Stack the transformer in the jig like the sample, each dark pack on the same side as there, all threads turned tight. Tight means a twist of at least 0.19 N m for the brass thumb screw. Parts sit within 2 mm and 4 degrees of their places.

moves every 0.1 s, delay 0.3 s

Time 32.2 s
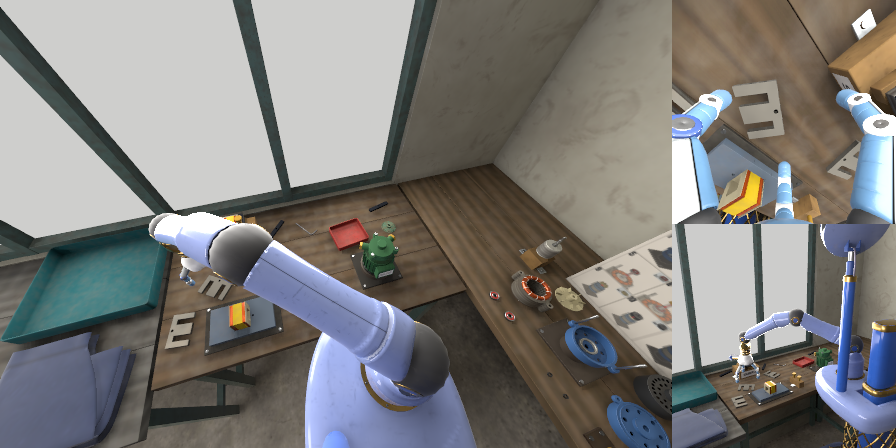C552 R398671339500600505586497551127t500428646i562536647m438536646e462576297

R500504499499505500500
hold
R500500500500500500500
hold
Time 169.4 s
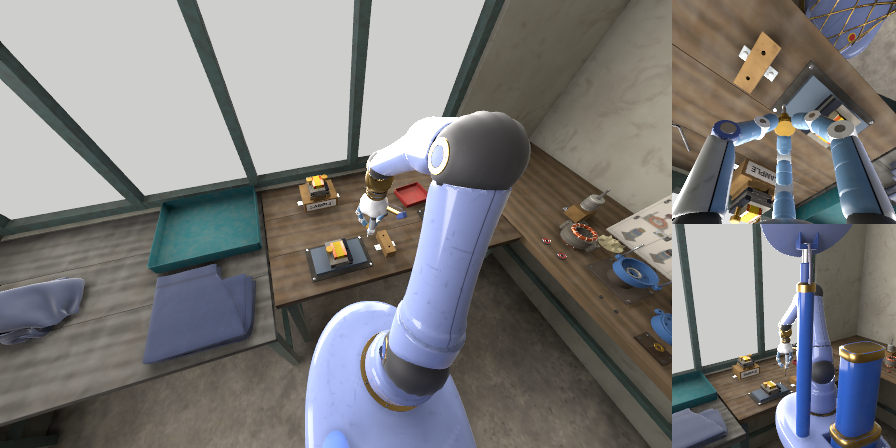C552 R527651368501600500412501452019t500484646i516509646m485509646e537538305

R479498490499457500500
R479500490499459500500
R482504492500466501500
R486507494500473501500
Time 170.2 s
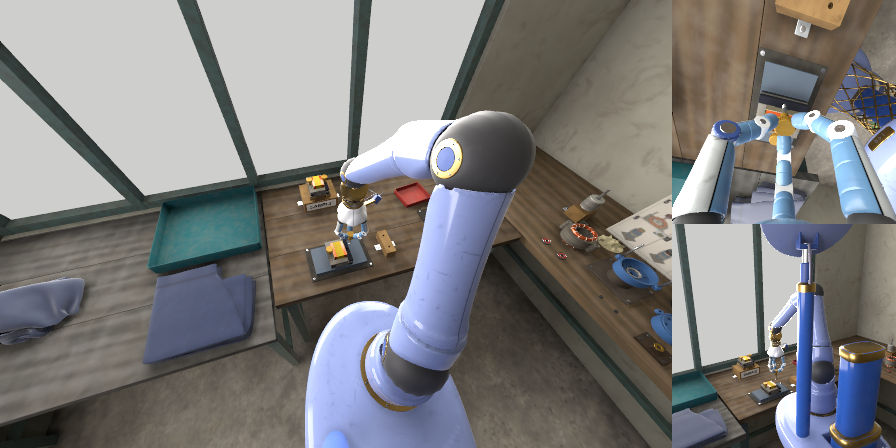C552 R511652361501600500505500400019t500484646i516509646m485509646e537537304

R501503500500500500500
R500501500
Rt500511495m515492492
hold
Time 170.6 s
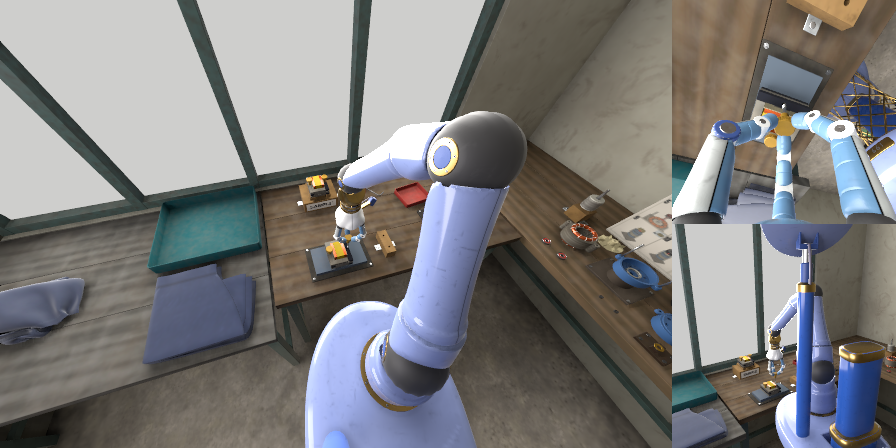C552 R510656361501600500512500401019t500483646i516509646m485509647e537538306

hold
R499500500
R498502500501500500500
R498503499
R499503499
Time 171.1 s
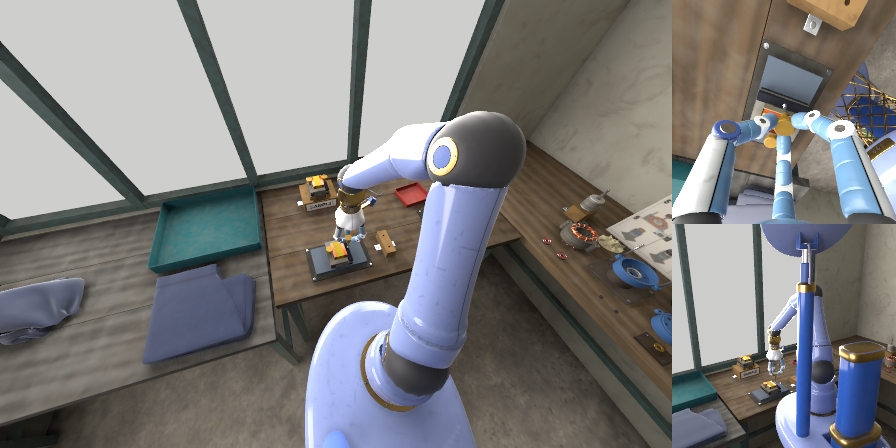C552 R510656361501600500512500401019t500483646i516509646m484509647e537539307

R499503499
R500504500
R500504500
R500504500
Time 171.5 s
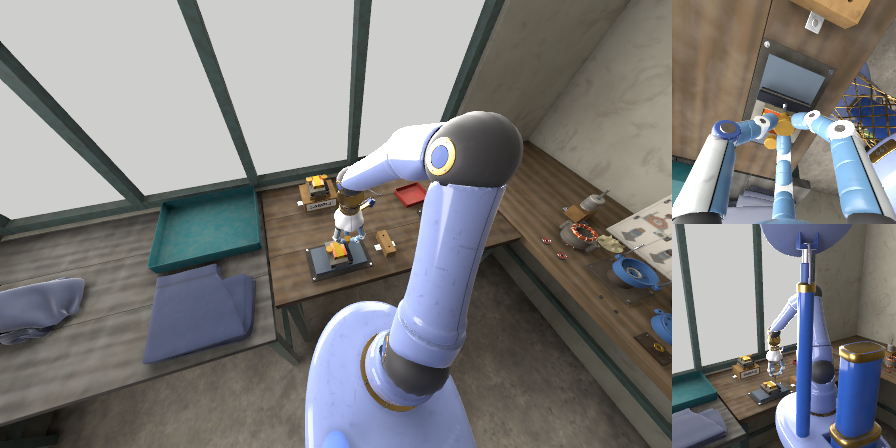C552 R509657361501600501512501401019t500483646i516509646m484509647e537539307

hold
hold
hold
R500501500
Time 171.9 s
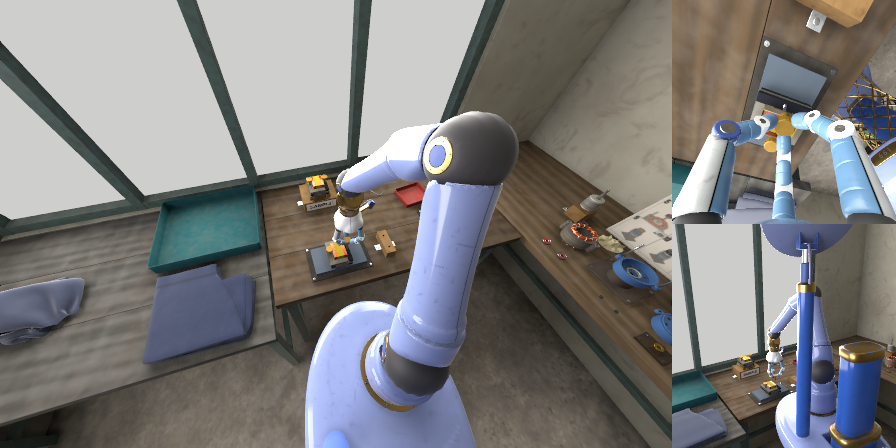C552 R509659361501600501512501401019t500483646i516509646m484509647e537540308

R500504500
R501506500
R501507499
R501508499e495502505
R500508500e495503505
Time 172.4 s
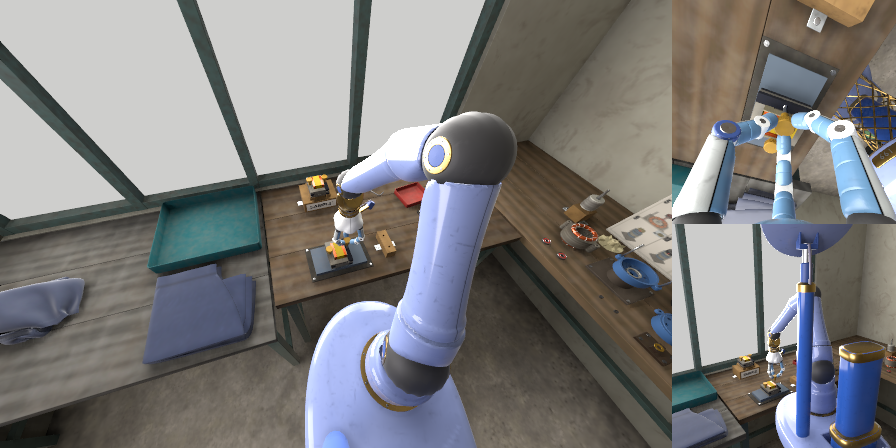C552 R509660361501600501512501401019t500483646i516509646m484509647e537540309

R500507500
R500505500
R500503500
R500502500
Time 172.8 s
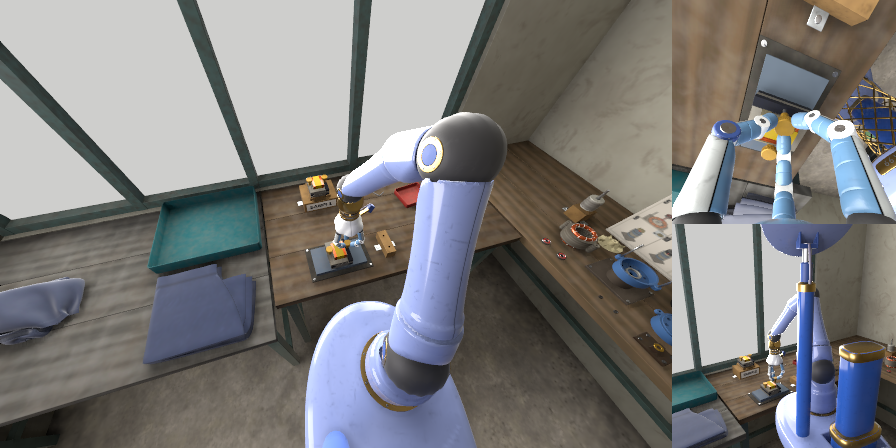C552 R509664360501600501512501401019t500483646i516509646m485509647e536541311

hold
hold
Ri488492493
Rt499512494i487492492m516492491
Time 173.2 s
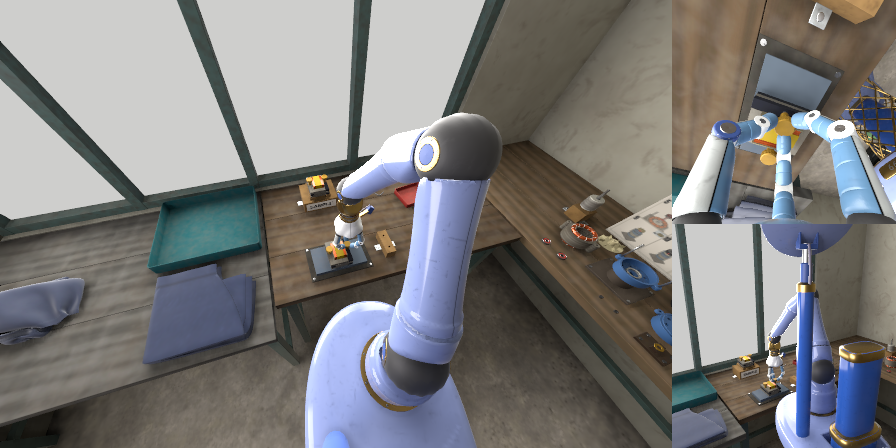C552 R509665360501600501512501401019t500483646i516509646m485509647e536542312

R500499500500503500500t499511494i488492493m515492492
R500499500500518500500t499512494i486492492
R500499500500535500500t499513493i484491491m517490490
R500499500500547500500t499515493i482490490m519488489
R500500500500554500500t499515492i481490489m519488488
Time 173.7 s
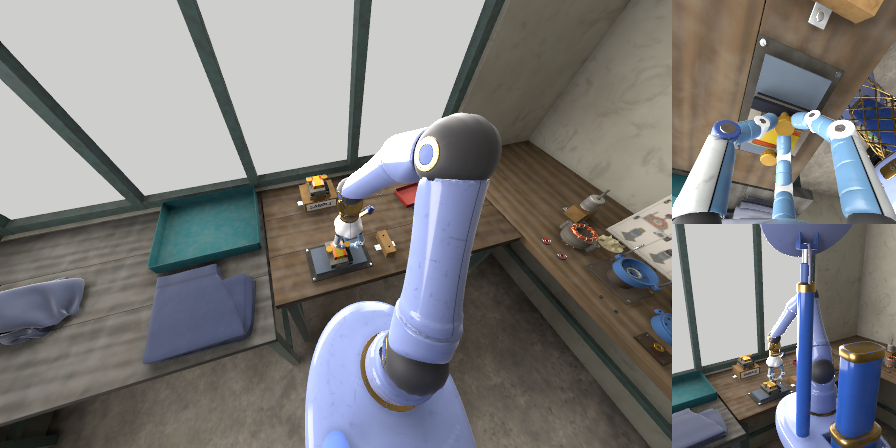C552 R509666360501600501510501401019t500483646i516509646m485509646e535542312

R500500500500557500500
R500499500500557500500
R500500500500557500500
R500500500500557500500
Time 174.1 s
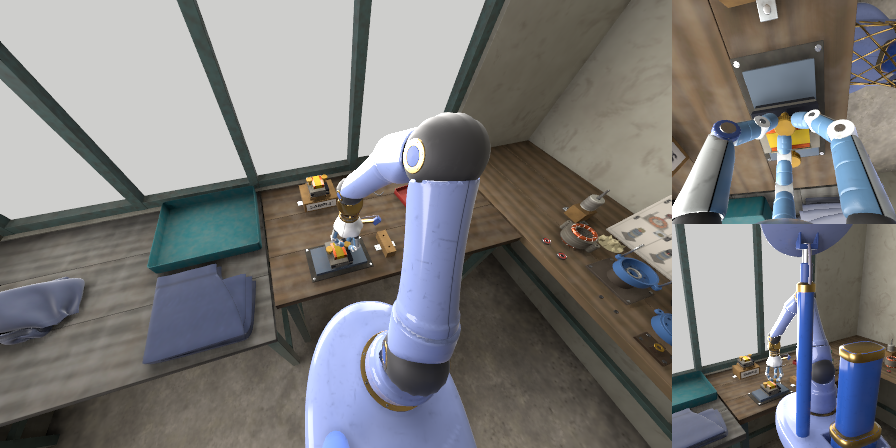C552 R509666361501600501449501414019t500484646i516509646m485509646e531541311

R500500500500557500500
R499500500500557500500
R499500500501557500500
R499500500501558500500
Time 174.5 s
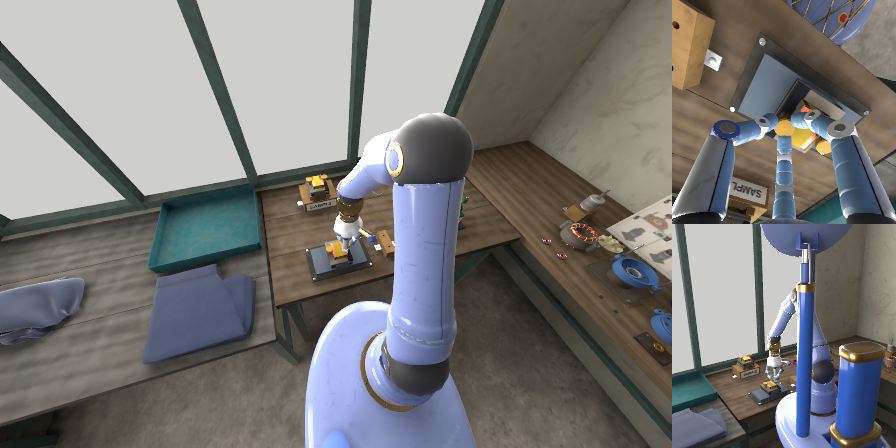C552 R509666361501600500402501481019t500483646i517508646m486509646e525541310

R499500500500557501500i480492489m518488489
R499501500500557501500e484502497
R499501501500557500500
R499500501500558500500
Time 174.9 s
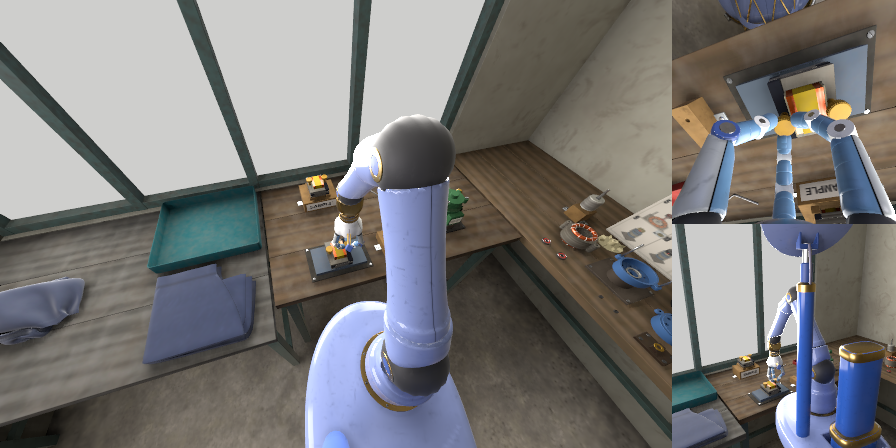C552 R509666360502600501420501561019t500483646i516508645m485509646e520540308

R500501501500558500500
R500501500500557500500
R500501501500557500500
R500501501500558500500
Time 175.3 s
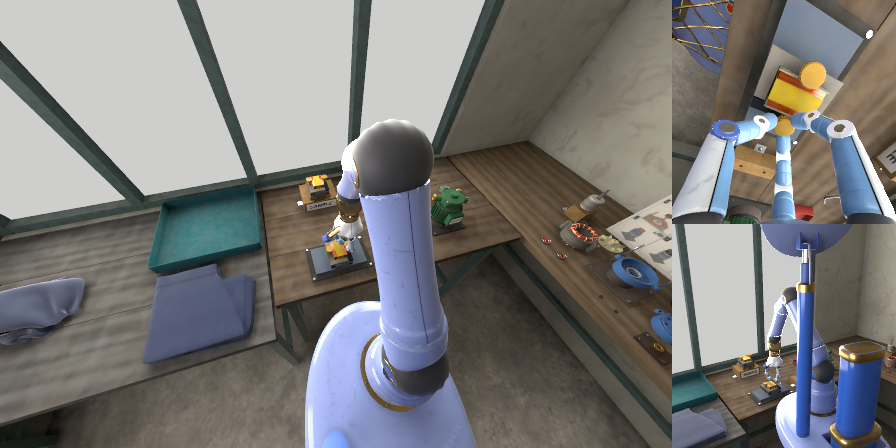C552 R509666360501600500492500600019t500483646i515508645m485508646e513541307

R500501501501558500500
R500501500501557500500t499516492i482491490m520490489
R500501500500557500500e479506496
R500501501500557500500
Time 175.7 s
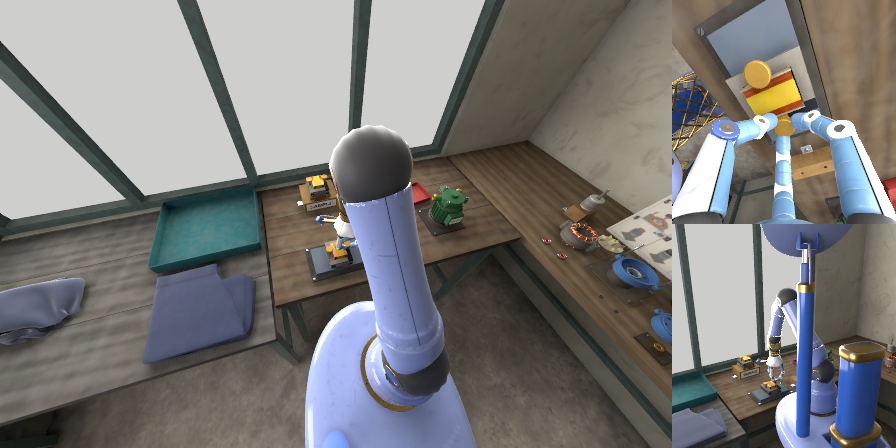C552 R509665361501600500569500572019t500483646i515509645m484508646e507542306

R500501501500557500500
R501501500500557500500
R501502500500557499500
R501502500500558499500
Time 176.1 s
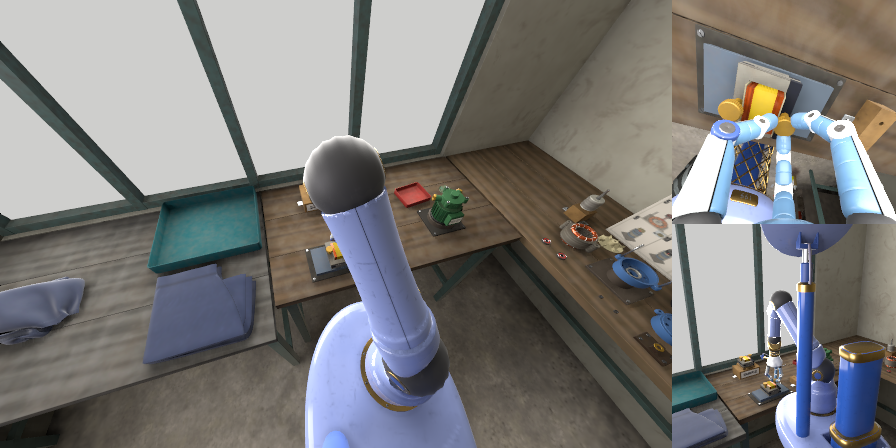C552 R509666360501600500600499497019t500483646i515509645m485508646e500544304

R501501500500557500500
R501502500500557500500t499512495i486493493m515491492
R501502500500551500500t500504499i495497498m505497498
R501502500500543500500t500499500i501500500m500501500
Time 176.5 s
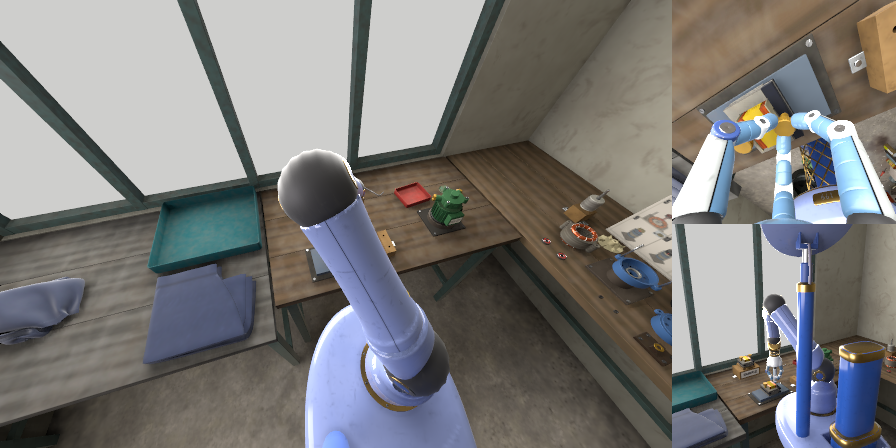C552 R509665361501600501564500423019t500483646i515509645m485509646e492548302

R501502500499526500500t500499500i501501500m499500500
Rt500498500i501501500m499500500
Rt500498500i501501500m498500500
Rt500494500i505503500m494503500
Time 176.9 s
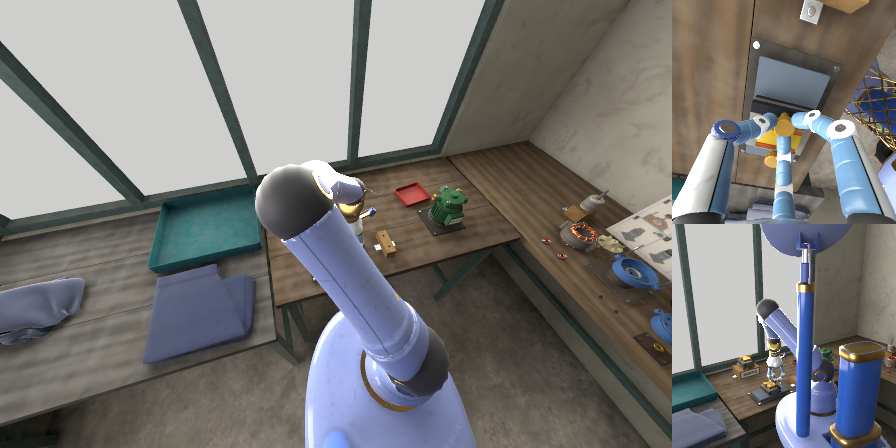C552 R509665361500600501495501400021t500483646i517509646m484510647e484552301

Rt500493500i506503500m493504499
Ri504502501m495503500
R500500499500499499500m498501500
R500500499500486499500
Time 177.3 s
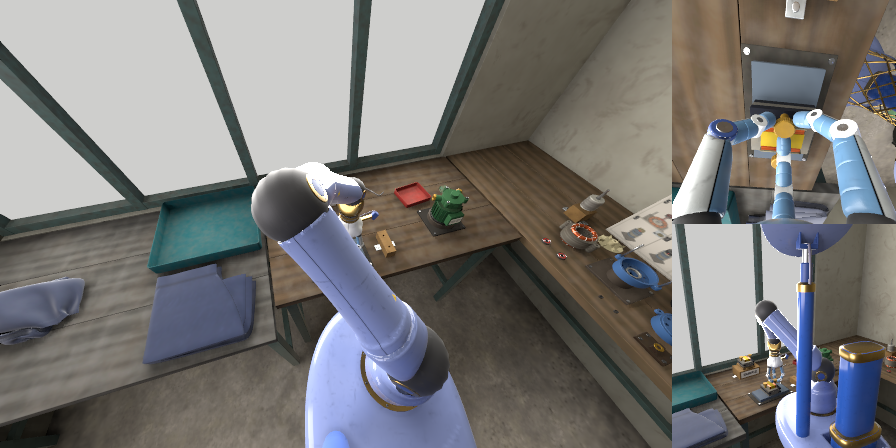C552 R509666361500600500486500401025t500480646i518510646m482510647e483553301

R500500500500468500500
R500499500500454500500
R500499500500446500500e517489502
R499499500500442500500
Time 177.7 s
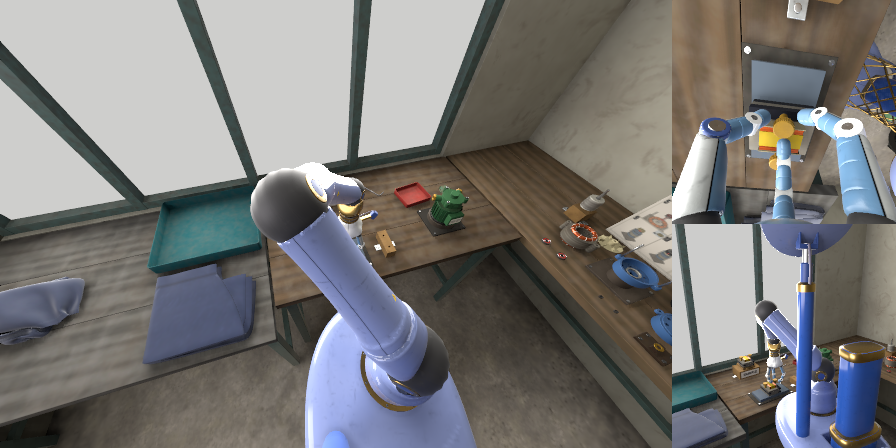C552 R509666360502600500494500400037t500474646i523513647m477513647e484553301

R500500500500441501500
R500500500500442501500
R500499500500443500500
R500499500500443500500
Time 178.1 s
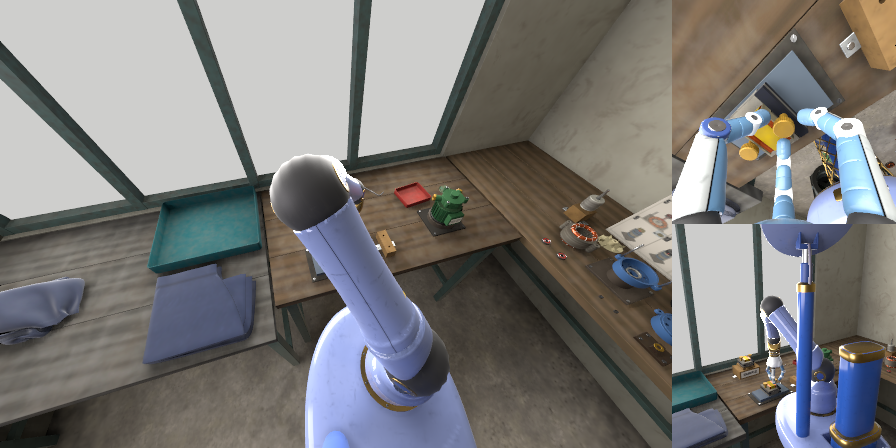C552 R509666361502600500564499423037t500474646i523513647m477513647e491548302

R500499500500442500500
R500500500500442500500
R500500500500442500500
R500500500500442500500
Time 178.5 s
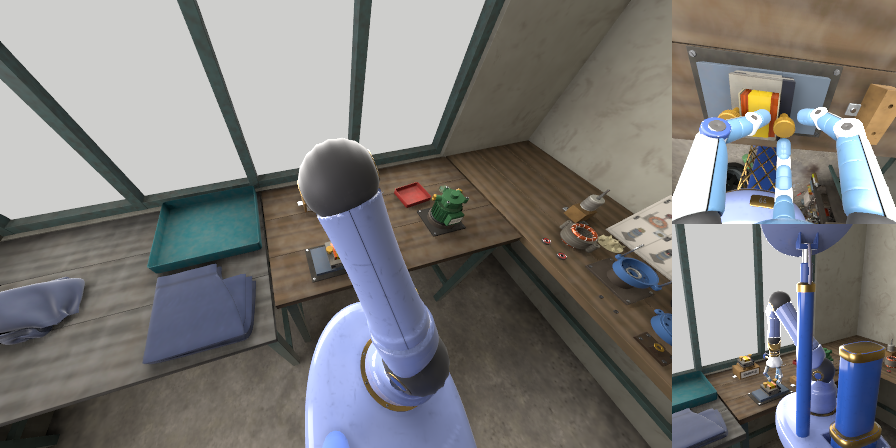C552 R509666360501600500600499498037t500474646i523513647m477513647e500544304

R500499500500442500500
R500499500499442500500
R500500500499442500500
R500500500500442500500
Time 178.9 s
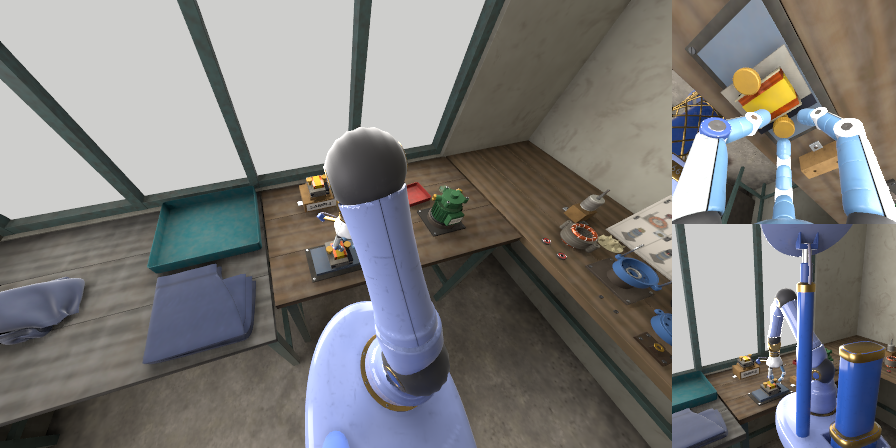C552 R509666360501600501574499567037t500474646i523513647m477513647e507542306

R500500500500443500500
R500500500499442500500
R500500501499442500500e510500504
R500499500500442500500
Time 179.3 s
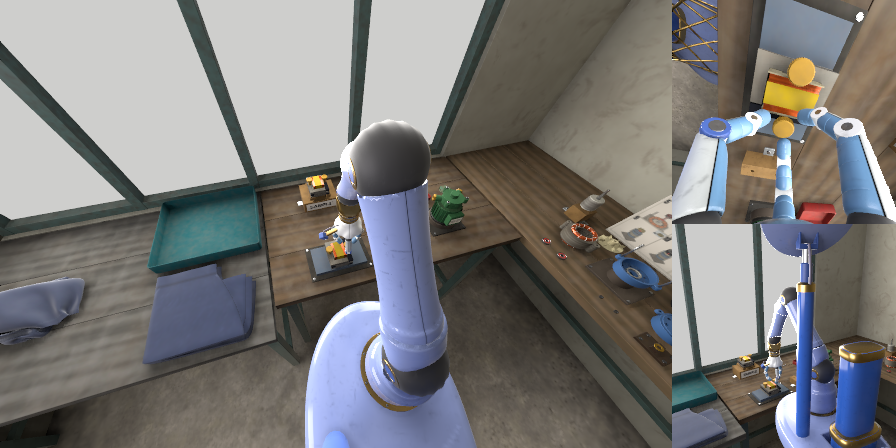C552 R509666360501600501488500599037t500474646i523513647m477513647e514541307

R500499500500442500500
R501500500500442500500
R500500500500442500500
R500500500500441500500
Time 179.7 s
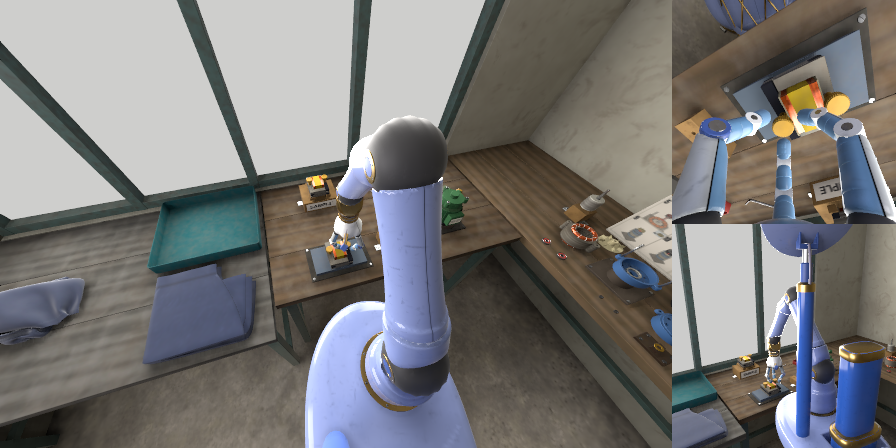C552 R509666360501600500417501556037t500474646i523513647m477513647e519541309

R500500500500442500500t500501500i498499500m502499500
R500500500500443500500t500505500i495497500m504498500
R500500499500442499500m504498500
R500500499500442499500t500505500i495497500m504498500
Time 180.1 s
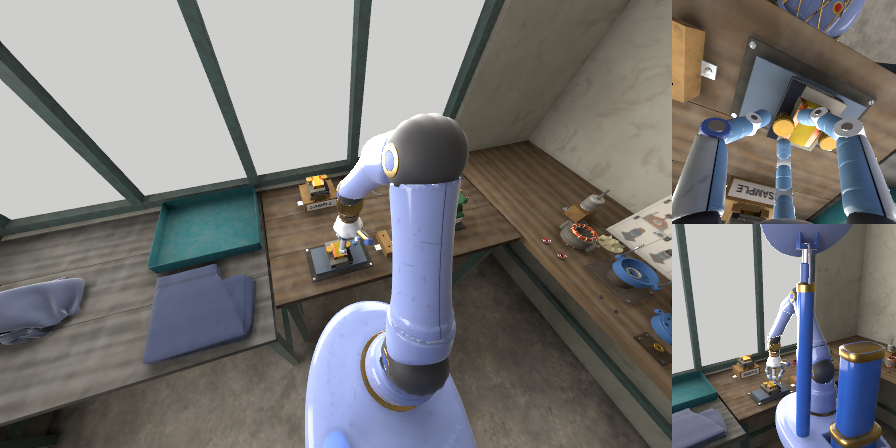C552 R509666361501600500404501473037t500474646i523513647m477513647e526541311

R501500500500443500500t500505500i495497500m504498500
R501500501500447500500t500505500i495497500m504498500
R500500500500453500500t500505500i499500499m504497500
R499500500500470500500t500501499i496498498m502499499
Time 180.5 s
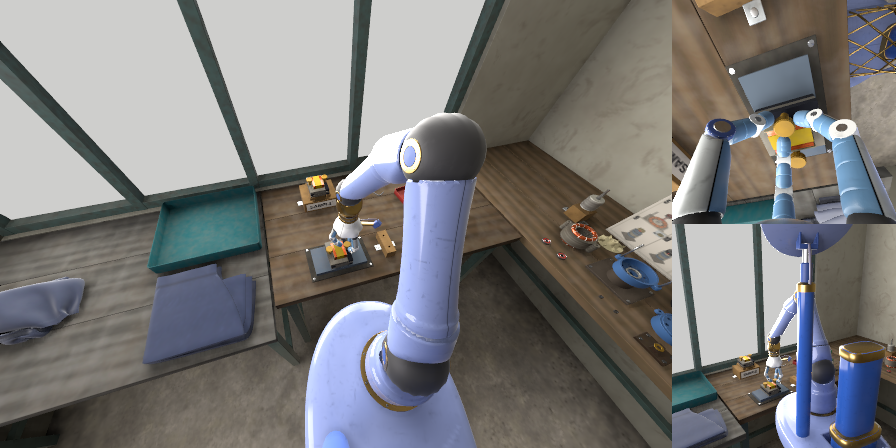C552 R509666360502600501457501410027t500479646i518510647m480511647e532542312

Rt500507497i488493494m510495495
R500500500500512500500t500512493i481488489m517492490
R500500500500532500500t500511495i484490491m515493492
R500499500500547500500t500512494i482490490m516492491
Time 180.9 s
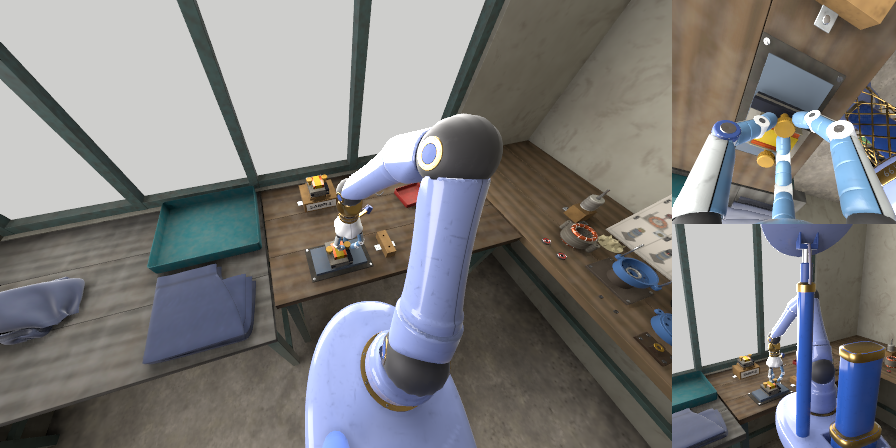C552 R509666361501600501521500402022t500482647i517510647m483509647e537543314

R500499500500555501500t500513494i479489489m517491491
R500499500500558501500t500515493i477489487m519489489e482496494
R500499500500558500500
R499499500500558500500
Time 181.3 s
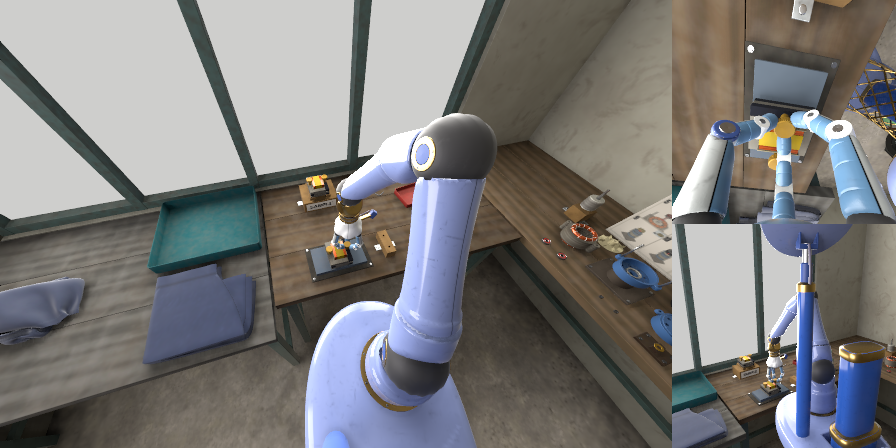C552 R509667360501600500483501402019t500483646i516508647m484509646e534542313

R499499500500558500500i478489487m518490489
R499499500500558500500
R499499500500558500500
R499499500500558500500
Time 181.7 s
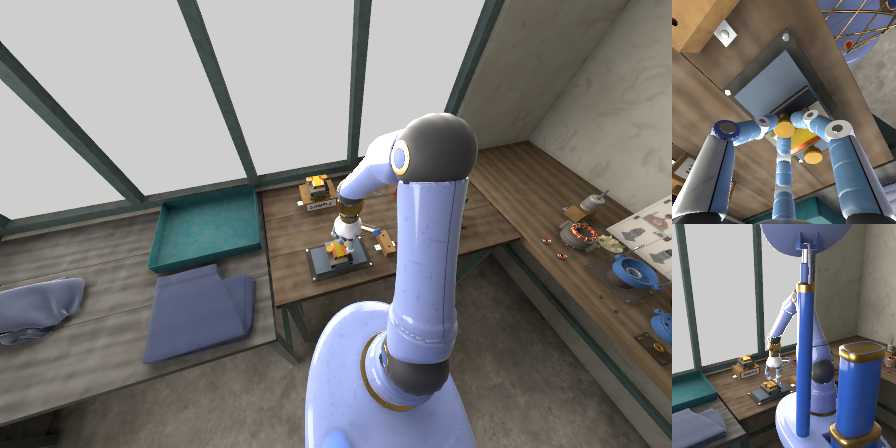C552 R509667360501600500414501448019t500483646i516508647m485509646e527541311

R499499500500558500500
R499499501501558500500
R499499501501559500500
R499499501500558500500
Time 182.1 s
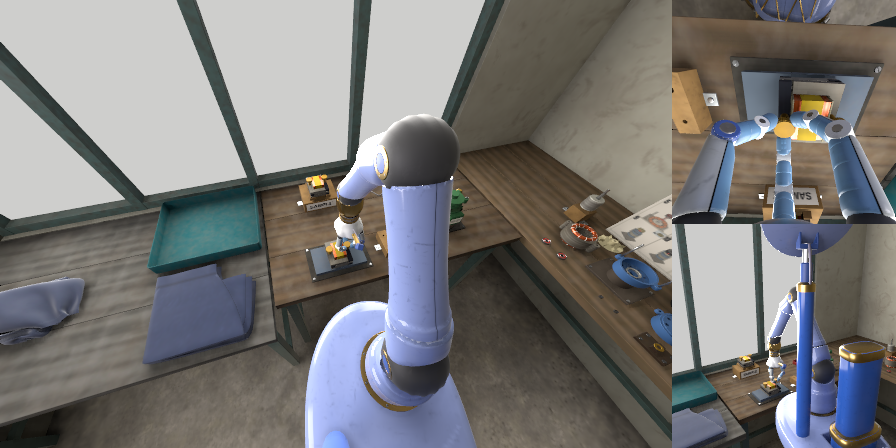C552 R509667360501600500405501531019t500483646i516508647m485508646e521541310

R499499501500558500500t500515492i477491487
R500499501501558500500
R500499501501559500500
R500499501500558500500
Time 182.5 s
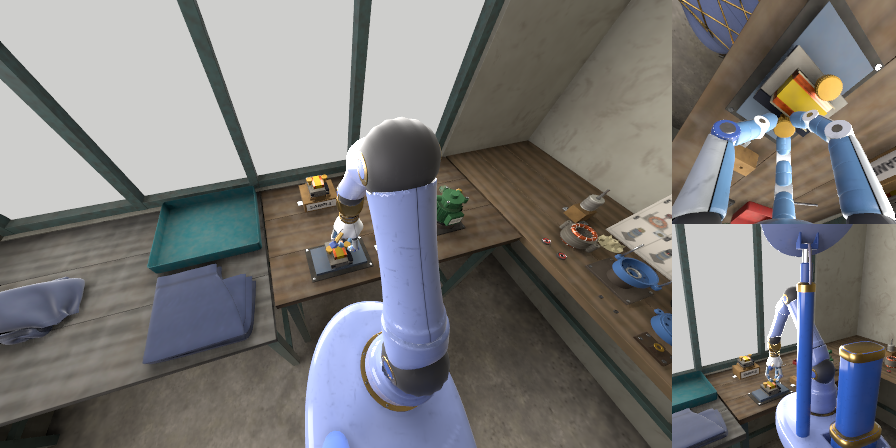C552 R509666360501600500461501592019t500483646i516507647m484508646e516541308

R500498501500558500500e482503495
R500498501501557500500
R500499500501559500500
R500499500500558500500
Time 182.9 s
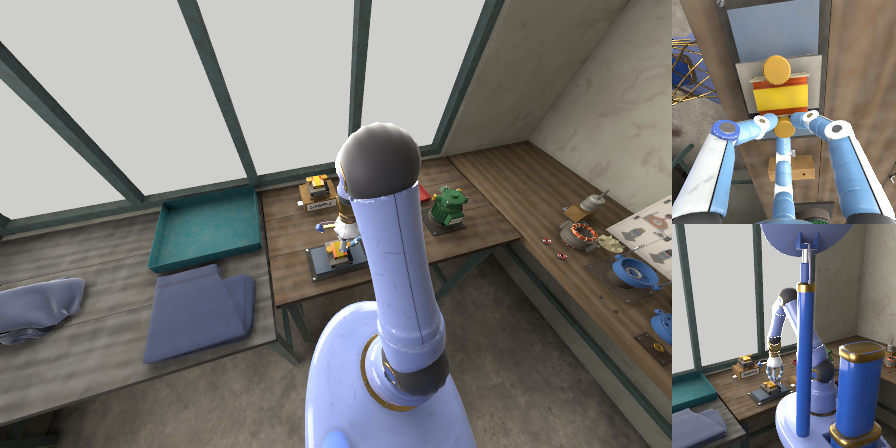C552 R509666360501600500544500590019t500483646i515508647m484508646e510542307

R501499500500558500500i479489487m520491489
R501499500500558500500
R501498500500558500500
R501499500500558500500e477509494
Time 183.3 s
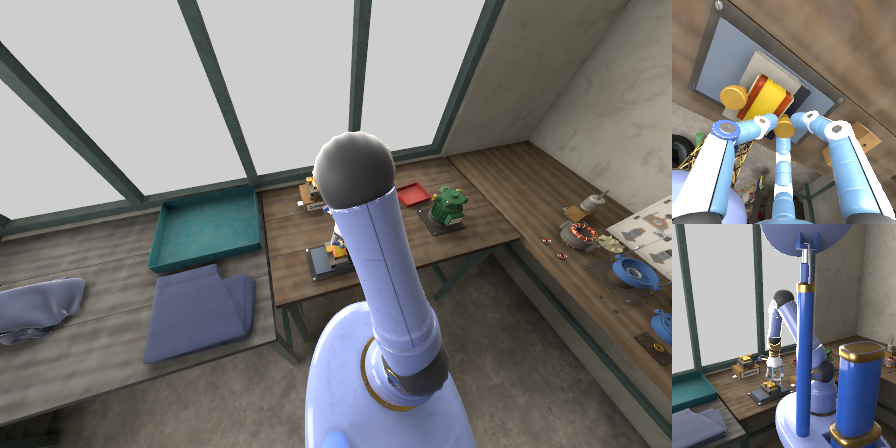C552 R509666360501600501593499536019t500483646i515509647m484508646e502544305

R500499500500558499500
R500499500500558499500
R501499499500557500500t500513494i481491490m517492491
R501499499500553500500t500505498i492496496m507496497
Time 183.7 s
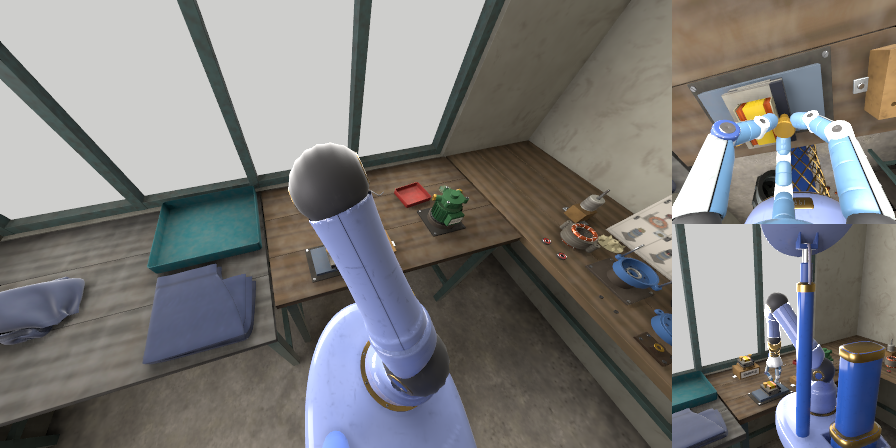C552 R509666360500600501583500444019t500483646i515508647m484509646e494547303

R501499500500547500500t500499500i500501500m499500500
R500499500500530500500i501501500
R500499499500512500500t500498500i501501500m499501500
Rt500498500i501501500m498501500
